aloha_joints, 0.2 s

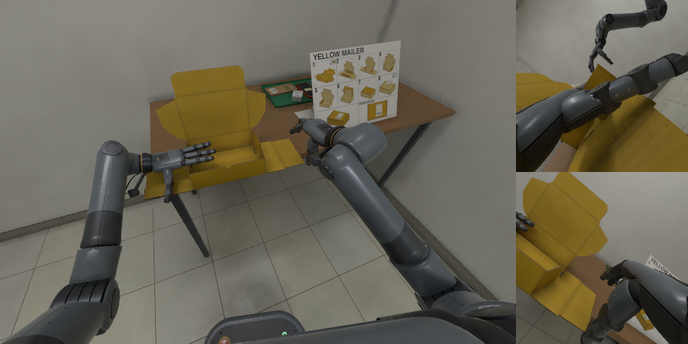R joints 7 34 -13 129 19 -65 24, 574 -204 854, 38 10 -92, 90 21 39, 96, tips 17 -10 123, 29 103 124, 6 104 125, -18 104 121. L joints 23 18 7 86 83 -84 -79, 609 157 743, 28 -50 -82, -5 84 -54, 96, tips 123 0 32, 34 -149 88, 6 -155 99, -23 -151 88. Torso joints 507. Base. Head -7 49. Camera 125 -10 1260, 66 -8 -75, -12 -99 0
[0.403, 0.316, 0.121, 1.493, 1.452, -1.463, -1.382, 1.00, 0.123, 0.000, 0.032, 0.034, -0.149, 0.088, 0.006, -0.155, 0.099, -0.023, -0.151, 0.088, 0.127, 0.601, -0.227, 2.260, 0.325, -1.140, 0.415, 1.00, 0.017, -0.010, 0.123, 0.029, 0.103, 0.124, 0.006, 0.104, 0.125, -0.018, 0.104, 0.121, 0.507, 0.000, 0.000, 0.000, -0.120, 0.849]

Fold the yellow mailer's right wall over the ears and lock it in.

[0.391, 0.306, 0.119, 1.474, 1.446, -1.450, -1.434, 1.00, 0.123, 0.000, 0.032, 0.033, -0.139, 0.101, 0.006, -0.155, 0.100, -0.022, -0.141, 0.101, 0.135, 0.600, -0.231, 2.252, 0.326, -1.141, 0.415, 1.00, 0.017, -0.010, 0.123, 0.029, 0.104, 0.125, 0.006, 0.104, 0.125, -0.017, 0.104, 0.121, 0.506, 0.000, 0.000, 0.000, -0.120, 0.849]
